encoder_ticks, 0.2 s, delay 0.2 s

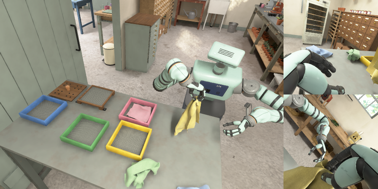R joints 107 47 -20 66 164 -139 17, 552 -126 339, -1 18 -98, -13 98 18, 0, tips 14 33 103, 18 45 105, 3 46 104. L joints 71 78 -42 132 70 -42 117, 516 73 161, 0 -86 -50, -100 1 -1, 31, tips 13 -18 105, 18 -61 106, 3 -61 105. Torso joints 112. Base. Camera 1230 -201 858, -74 -22 -63, -32 94 4
3265,2581,1818,2804,3917,471,2241,0,14,33,103,18,45,105,3,46,104,2855,2939,1571,3551,2850,1570,3381,31,13,-18,105,18,-61,106,3,-61,105,112,0,0,2048

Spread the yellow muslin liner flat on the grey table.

3265,2582,1817,2804,3917,472,2241,0,14,41,100,17,39,102,3,44,103,2858,2935,1571,3550,2848,1566,3386,31,13,-18,105,18,-61,106,3,-62,105,112,0,0,2048
